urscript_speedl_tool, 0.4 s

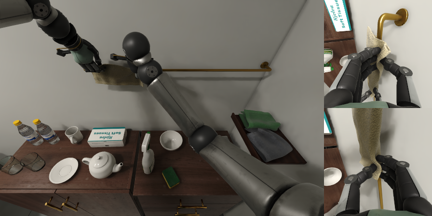R -108 272 571, -15 63 76, 1 -77 64, 3, tips 0 -12 144, 23 5 145, 0 10 147, -23 3 145. L -289 268 577, 10 82 56, 1 -56 83, 3, tips 0 13 144, 23 -3 145, 0 -9 147, -23 -3 145. Base. Head -8 42. Camera 813, 0 67 74, 100 0 0

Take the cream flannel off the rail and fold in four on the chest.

speedl(in_tool([-0.001, 0.000, -0.006, 0.00, 0.00, 0.00]), a=5) # right
rq_move(254) # right
set_thumb([0.000, 0.000, 0.000]) # right
set_index([0.000, 0.000, 0.000]) # right
set_middle([0.000, 0.000, 0.000]) # right
set_ring([0.000, 0.000, 0.000]) # right
speedl(in_tool([-0.001, 0.000, -0.006, 0.00, 0.00, 0.00]), a=5) # left
rq_move(254) # left
set_thumb([0.000, 0.000, 0.000]) # left
set_index([0.000, 0.000, 0.000]) # left
set_middle([0.000, 0.000, 0.000]) # left
set_ring([0.000, 0.000, 0.000]) # left
set_base([0.000, 0.000, 0.000])
set_head([0.00, 0.00])
